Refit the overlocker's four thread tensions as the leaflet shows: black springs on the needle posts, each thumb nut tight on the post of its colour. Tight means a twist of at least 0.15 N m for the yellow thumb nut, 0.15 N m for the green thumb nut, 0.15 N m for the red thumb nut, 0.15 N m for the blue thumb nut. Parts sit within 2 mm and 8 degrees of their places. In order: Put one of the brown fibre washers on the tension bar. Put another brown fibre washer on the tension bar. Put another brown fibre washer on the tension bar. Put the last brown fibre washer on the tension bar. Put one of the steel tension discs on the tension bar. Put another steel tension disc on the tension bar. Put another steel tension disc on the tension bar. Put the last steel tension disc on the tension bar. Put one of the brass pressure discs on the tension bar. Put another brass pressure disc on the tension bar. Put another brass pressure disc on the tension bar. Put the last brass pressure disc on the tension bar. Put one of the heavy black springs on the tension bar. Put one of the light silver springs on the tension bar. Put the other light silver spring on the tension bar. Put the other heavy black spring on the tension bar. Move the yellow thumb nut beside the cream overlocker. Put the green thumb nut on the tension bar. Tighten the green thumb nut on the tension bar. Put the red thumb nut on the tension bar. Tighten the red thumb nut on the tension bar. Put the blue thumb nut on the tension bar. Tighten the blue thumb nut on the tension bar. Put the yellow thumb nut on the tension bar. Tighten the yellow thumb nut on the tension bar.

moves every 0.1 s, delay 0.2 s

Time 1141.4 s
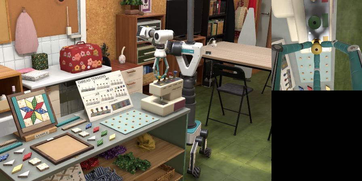C518 R546658832500600500522500402025t500481700i516509700m483510700e519595920

R501499501500561500500i485492494
R502498501500568500500i484494494m513489495e508487503
R502498501500570500500i482496494m511487495
R502498500500571500500i480496494m511486495e511486502
R502498500500572501500t500512496i479496493m512485494
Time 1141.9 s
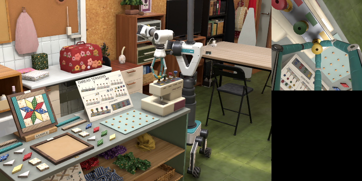C518 R546658832500600500456500410022t500483699i517506699m488511699e520592920

R502498500500572501500t500513495i477495492m514483493e513486502
R502498500500572500500t500515495i475496491m515480492
R501498500499568500500i474497491m514479492e512486502
R500498502499549500500i475501492m512475491
R501498503500528501500i476506493m510471491
